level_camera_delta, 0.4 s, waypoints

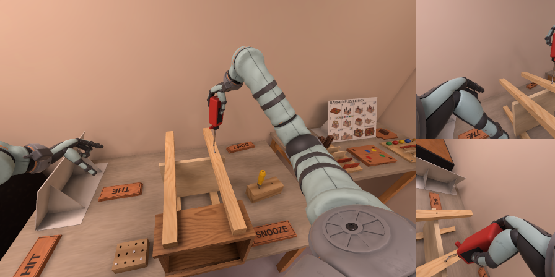R 35 274 552, -1 100 0, -65 0 76, 37, tips 13 16 104, 18 65 105, 3 66 105. L -323 336 351, 55 79 27, 25 15 -96, 60, tips 13 10 103, 13 -88 104, 5 -36 62. Base. Head -31 35. Camera 1524, 1 60 80, 100 -1 0

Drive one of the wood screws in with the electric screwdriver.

R500526502500500499485t501519495i500488498m500493498 L500500500500500500501t500500500i500500500m501500500 B500500500 E501500
